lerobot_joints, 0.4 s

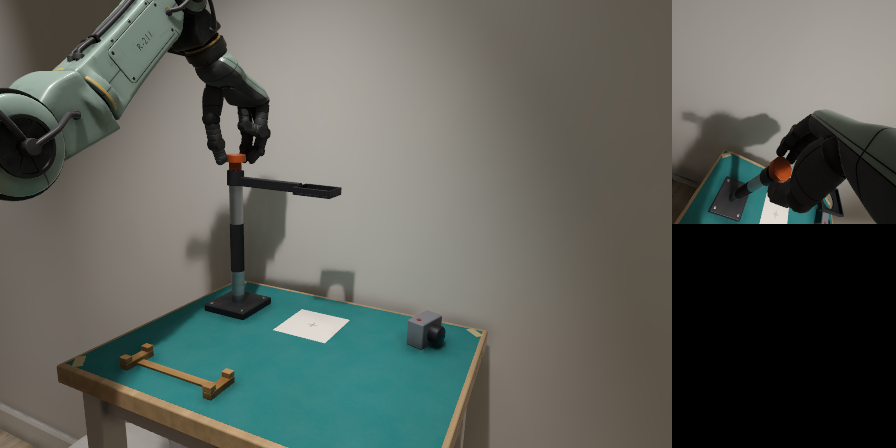R joints -6 23 109 -9 -97 11, 672 52 291, -1 -1 -100, 99 -15 0, 41, tips 19 26 148, 30 87 150, 8 86 150, -13 48 73. Torso joints 743. Camera 36 -457 347, 88 42 -22, 44 -90 3
{"j1.pos": -6.4, "j2.pos": 23.1, "j3.pos": 109.5, "j4.pos": -9.3, "j5.pos": -96.8, "j6.pos": 10.8, "grip.pos": 36, "thumb_x.pos": 19.3, "thumb_y.pos": 26.2, "thumb_z.pos": 148.4, "index_x.pos": 30.5, "index_y.pos": 87.0, "index_z.pos": 150.3, "middle_x.pos": 7.7, "middle_y.pos": 85.8, "middle_z.pos": 149.5, "ring_x.pos": -13.4, "ring_y.pos": 48.5, "ring_z.pos": 73.2, "t1.pos": 743.1}

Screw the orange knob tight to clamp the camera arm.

{"j1.pos": 3.0, "j2.pos": 26.2, "j3.pos": 104.1, "j4.pos": 19.1, "j5.pos": -98.0, "j6.pos": -24.6, "grip.pos": 37, "thumb_x.pos": 19.5, "thumb_y.pos": 24.8, "thumb_z.pos": 148.4, "index_x.pos": 31.0, "index_y.pos": 87.5, "index_z.pos": 149.3, "middle_x.pos": 7.7, "middle_y.pos": 86.7, "middle_z.pos": 149.5, "ring_x.pos": -13.4, "ring_y.pos": 48.5, "ring_z.pos": 79.2, "t1.pos": 743.1}
